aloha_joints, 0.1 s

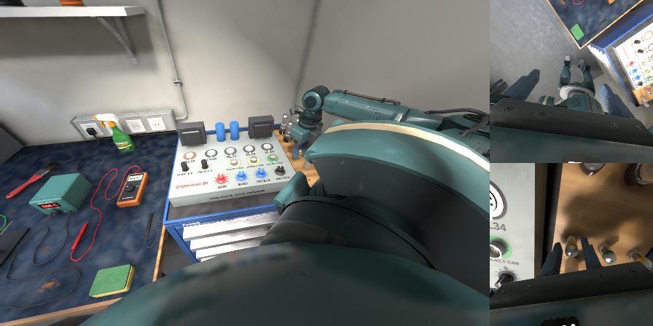R joints 102 116 -105 112 83 -88 10, 232 -556 51, 0 0 -100, -24 -97 0, 35. L joints 162 21 -125 75 -28 110 -137, 360 142 490, 0 0 -100, 0 -100 0, 110. Torso joints 488. Base. Head -49 44. Camera 82 -62 459, 46 -54 -70, -76 -65 0
[2.831, 0.365, -2.180, 1.301, -0.493, 1.914, -2.387, 1.00, 1.778, 2.029, -1.835, 1.949, 1.456, -1.532, 0.176, 0.31, 0.488, 0.000, 0.000, 0.000, -0.863, 0.775]

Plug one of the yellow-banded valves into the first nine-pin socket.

[2.831, 0.365, -2.180, 1.301, -0.493, 1.914, -2.387, 1.00, 1.778, 2.029, -1.832, 1.949, 1.457, -1.535, 0.176, 0.00, 0.488, 0.000, 0.000, 0.000, -0.860, 0.774]
